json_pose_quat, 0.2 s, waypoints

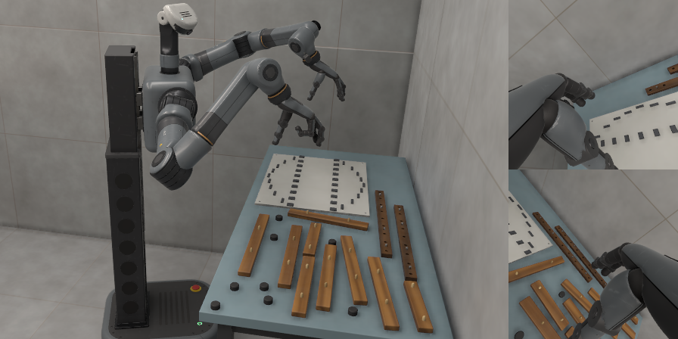R 389 -466 328, 0 0 -100, 100 0 0, 96, tips 17 -13 122, 29 106 123, 6 107 125, -13 40 73. L 607 -14 332, 0 0 -100, -100 0 0, 96, tips 17 13 122, 29 -106 123, 6 -107 125, -18 -107 121. Base. Camera 20 -1840 814, 17 91 -38, 99 -16 4
{"right": {"position": [0.389, -0.466, 0.328], "rotation": [0.000, -0.707, -0.707, 0.000], "gripper": 0.096, "thumb": [0.017, -0.013, 0.122], "index": [0.029, 0.106, 0.123], "middle": [0.006, 0.107, 0.125], "ring": [-0.013, 0.040, 0.073]}, "left": {"position": [0.607, -0.014, 0.332], "rotation": [0.000, 0.707, -0.707, 0.000], "gripper": 0.096, "thumb": [0.017, 0.013, 0.122], "index": [0.029, -0.106, 0.123], "middle": [0.006, -0.107, 0.125], "ring": [-0.018, -0.107, 0.121]}, "base": [0.000, 0.000, 0.000]}

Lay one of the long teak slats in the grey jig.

{"right": {"ring": [-0.013, 0.040, 0.067]}, "left": {"position": [0.606, -0.014, 0.332]}}
